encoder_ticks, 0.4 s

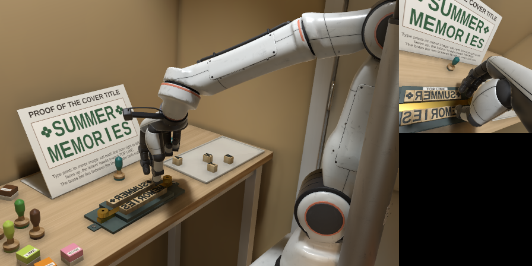R joints -20 -15 133 -54 50 62, 494 72 74, 0 1 -100, 88 -48 0, 31, tips 22 40 177, 34 92 178, 9 93 178, -14 57 94, -31 55 85. Torso joints 372. Base. Camera -209 731 571, 60 -71 -37, -75 -66 5
1819,1876,3563,1438,2615,2748,31,22,40,177,34,92,178,9,93,178,-14,57,94,-31,55,85,372,0,0,2048

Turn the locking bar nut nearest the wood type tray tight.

1864,1882,3558,1416,2652,2779,31,21,40,176,34,92,178,9,92,179,-14,57,94,-30,55,85,372,0,0,2048
